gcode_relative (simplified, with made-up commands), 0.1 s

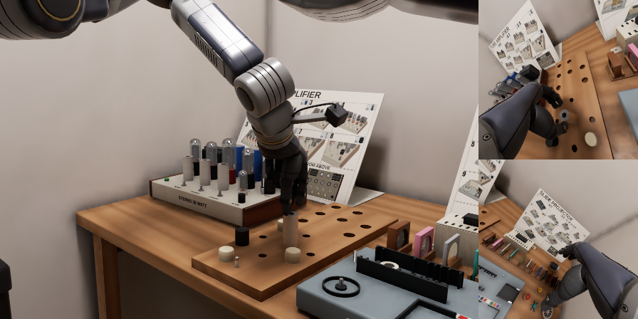R 481 -313 332, 0 0 -100, 100 0 0, 96, tips 15 -12 123, 21 106 124, 4 106 125, -13 107 122, -28 104 102. L 458 93 98, 0 0 -100, -93 -37 0, 36, tips 15 -22 124, 24 -73 125, 7 -72 126, -10 -40 66, -21 -39 60. Base. Camera -147 -355 342, 71 67 -22, 69 -73 0

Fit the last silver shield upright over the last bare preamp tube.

T2 G91 G1 X-0.4 Y-0.7 Z-6.5 A0.0 B0.0 C0.0 S36.0
